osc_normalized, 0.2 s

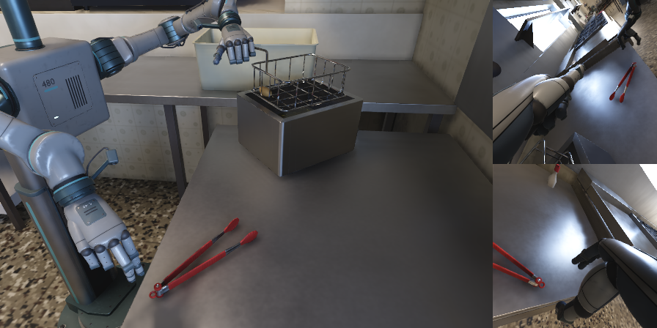R 548 -285 131, 6 4 -100, 93 -37 4, 69, tips 15 6 122, 23 89 123, 6 89 123, -9 31 78, -19 33 70. L 528 231 319, 24 -20 -95, -58 75 -30, 0, tips 69 -93 79, 22 -32 65, 5 -28 61, -11 -30 66, -28 -38 71. Camera 925 -547 592, -36 76 -55, 91 42 -2

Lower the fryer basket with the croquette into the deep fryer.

[0.000, 0.000, 0.000, 0.000, 0.000, 0.000, -0.48, 0.000, 0.000, 0.000, 0.000, 0.000, 0.000, 0.000, 0.000, 0.000, 0.000, 0.000, 0.000, 0.000, 0.000, 0.000, 0.005, -0.001, -0.090, 0.003, -0.007, 0.000, 1.00, 0.000, 0.000, 0.000, 0.000, 0.000, 0.000, 0.000, 0.000, 0.000, 0.000, 0.000, 0.000, 0.000, 0.000, 0.000]
